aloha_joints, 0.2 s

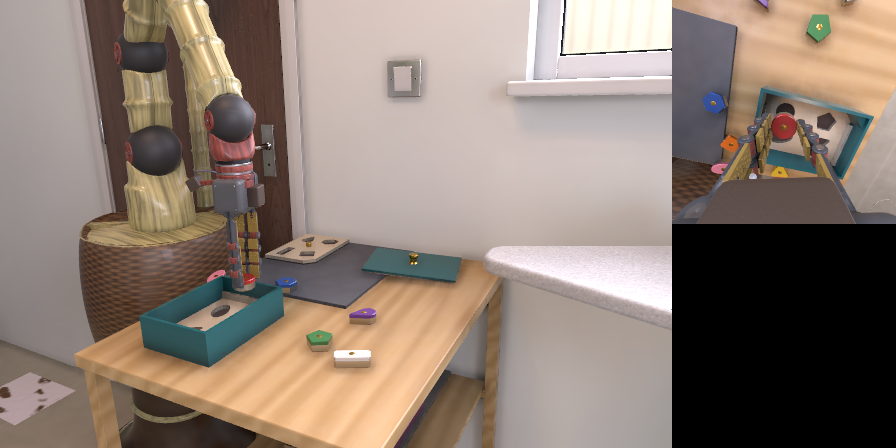R joints 18 0 33 109 0 39 -41, 454 -139 101, -1 0 -100, 39 -92 0, 40. Torso joints 117. Camera 1128 -768 436, -57 78 -27, 81 58 -3
[0.320, -0.004, 0.573, 1.900, 0.002, 0.676, -0.720, 0.30, 0.117]

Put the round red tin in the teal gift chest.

[0.321, -0.002, 0.570, 1.895, 0.003, 0.682, -0.548, 0.26, 0.117]
